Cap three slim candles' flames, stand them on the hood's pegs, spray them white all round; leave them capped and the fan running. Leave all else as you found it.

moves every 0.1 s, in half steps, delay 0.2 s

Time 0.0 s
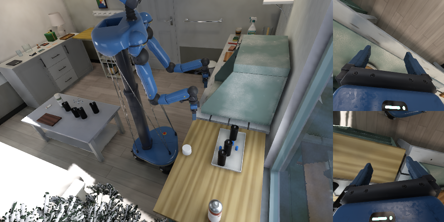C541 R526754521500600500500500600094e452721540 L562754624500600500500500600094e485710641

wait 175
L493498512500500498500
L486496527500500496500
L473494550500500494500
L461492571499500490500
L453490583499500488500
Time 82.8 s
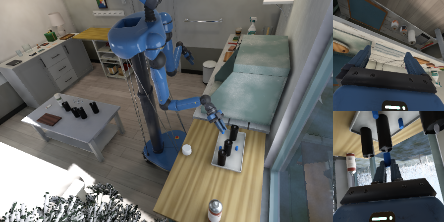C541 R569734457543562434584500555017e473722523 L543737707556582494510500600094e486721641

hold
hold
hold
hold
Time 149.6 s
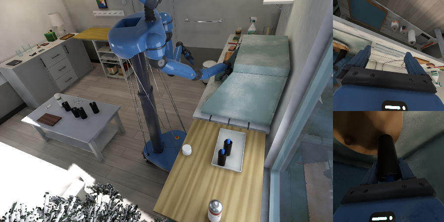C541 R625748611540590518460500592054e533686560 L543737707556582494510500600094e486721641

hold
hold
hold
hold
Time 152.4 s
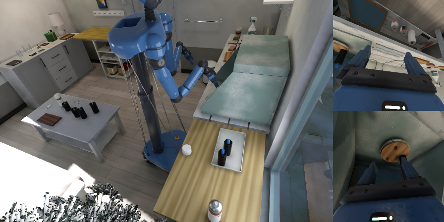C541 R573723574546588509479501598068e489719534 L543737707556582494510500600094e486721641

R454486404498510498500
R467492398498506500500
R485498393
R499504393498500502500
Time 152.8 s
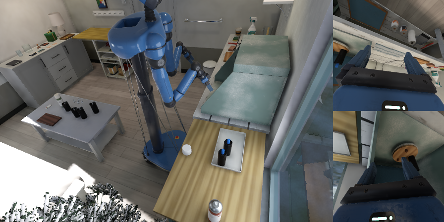C541 R561719554548587505486502599071e477721526 L543737707556582494510500600094e486721641

R511508393496498503500
R519512394497496505500
R526514397499492504500
R528514396499490504500
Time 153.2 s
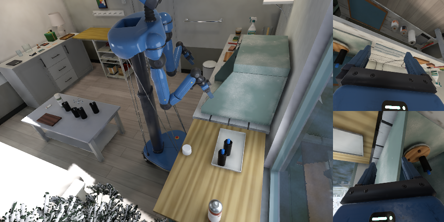C541 R561720531547588505484503599071e475722524 L543737707556582494510500600094e486721641

R528516396498490502500
R528520396498490502500
R526522399498490502500
R524522399498490502500
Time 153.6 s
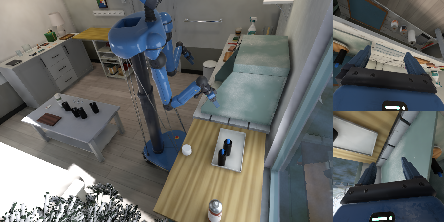C541 R566723511544589508478502597071e480721521 L543737707556582494510500600094e486721641

R524522397498488502500
R522524397500488502500
R520526397500488500500
R518526400500486500500
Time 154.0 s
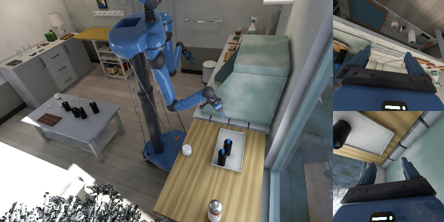C541 R572728486541590512468502595071e491719511 L543737707556582494510500600094e486721641

R516526400500486500500
R514528400500488500500
R511528405500488500500
R509524416500490500500
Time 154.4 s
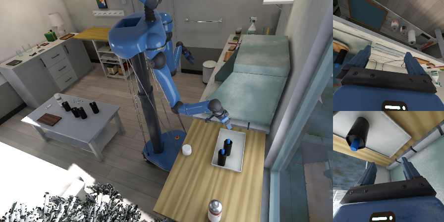C541 R576735464539590518458500591071e498714499 L543737707556582494510500600094e486721641

R506516440500494500500
R504510465500496500500
R502504486
hold
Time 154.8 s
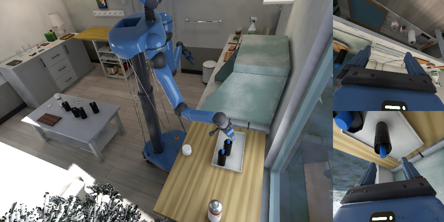C541 R578739448538590521452499588071e503709491 L543737707556582494510500600094e486721641

hold
hold
hold
hold
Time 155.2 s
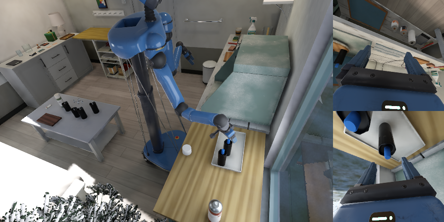C541 R578740447538590521451500587071e503709490 L543737707556582494510500600094e486721641

hold
hold
hold
hold
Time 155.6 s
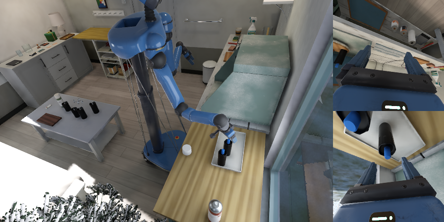C541 R578740447538590521451500587071e503709490 L543737707556582494510500600094e486721641

hold
hold
hold
hold
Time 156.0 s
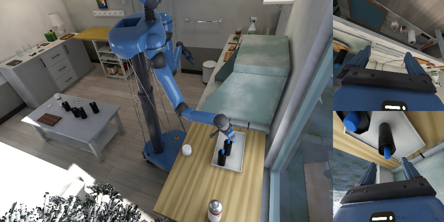C541 R578740447538590521451500587071e503709490 L543737707556582494510500600094e486721641

hold
hold
hold
hold
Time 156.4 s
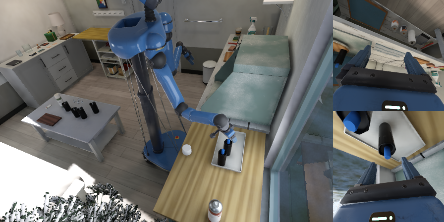C541 R578740447538590521451500587071e503709490 L543737707556582494510500600094e486721641

hold
hold
hold
hold
